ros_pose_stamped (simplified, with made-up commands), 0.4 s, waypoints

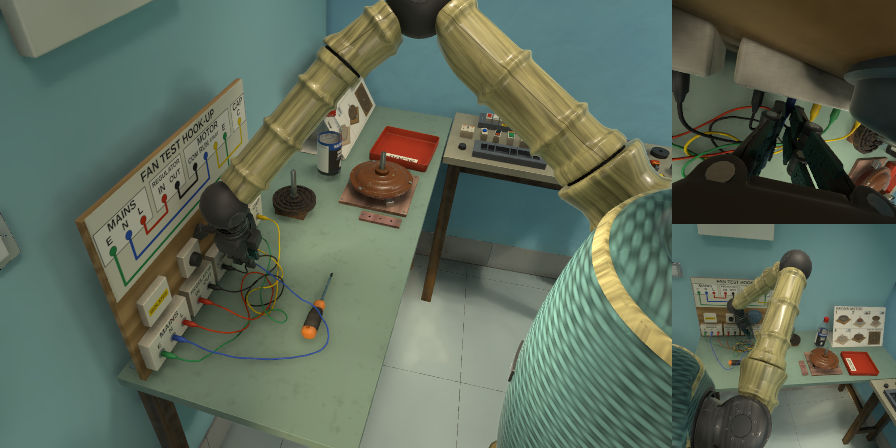R 780 -111 64, 16 -34 -93, 18 -91 37, 9. Camera 234 492 835, 36 -67 -65, -87 -49 2
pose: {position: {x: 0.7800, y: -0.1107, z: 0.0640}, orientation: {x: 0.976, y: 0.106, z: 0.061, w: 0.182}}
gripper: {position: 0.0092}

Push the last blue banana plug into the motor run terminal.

pose: {position: {x: 0.7931, y: -0.1081, z: 0.0630}, orientation: {x: 0.975, y: 0.108, z: 0.075, w: 0.181}}
gripper: {position: 0.0000}
